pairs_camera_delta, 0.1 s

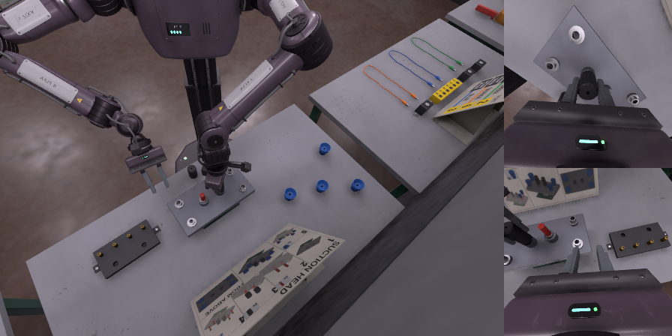R -296 59 819, 32 90 30, -87 40 -28, 32. L -111 56 858, -6 48 88, -19 86 -48, 33. Base. Camera 923, 6 -48 -88

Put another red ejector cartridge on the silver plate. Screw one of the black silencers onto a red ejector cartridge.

R: position x=+1 y=+1 z=+0 rotation rx=+0.0 ry=+0.0 rz=+0.0 | L: position x=+0 y=+1 z=+1 rotation rx=-1.6 ry=+12.7 rz=+23.3 grip=-5 | base forward=+0 left=+0 turn_left=+0.0
